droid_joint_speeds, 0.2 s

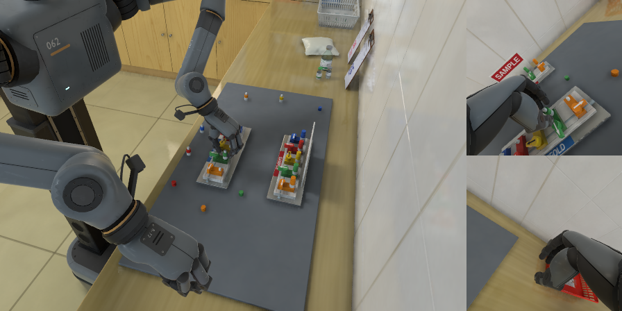R joints 99 94 -112 114 72 -38 49, 611 -351 251, 1 1 -100, 100 3 1, 28, tips 17 24 123, 25 68 125, 6 69 124, -13 40 67. L joints 86 63 -123 132 18 -60 120, 469 112 81, 0 -1 -100, -100 -1 0, 23, tips 17 -27 124, 25 -66 124, 6 -66 124, -13 -40 66. Torso joints 697. Base. Camera 786 -545 755, -29 66 -69, 92 40 0

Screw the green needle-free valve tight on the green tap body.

[-0.02, 0.00, -0.01, 0.01, -0.05, 0.01, 0.05, 0.71, 0.000, 0.000, 0.000, 0.000, 0.000, 0.000, 0.000, 0.000, 0.000, 0.000, 0.000, 0.000, -0.22, -0.67, 0.61, -0.19, 1.27, -1.50, 1.42, 0.76, 0.000, 0.000, 0.000, 0.000, 0.000, 0.000, 0.000, 0.000, 0.000, 0.000, 0.000, 0.000, 0.013, 0.000, 0.000, 0.00]
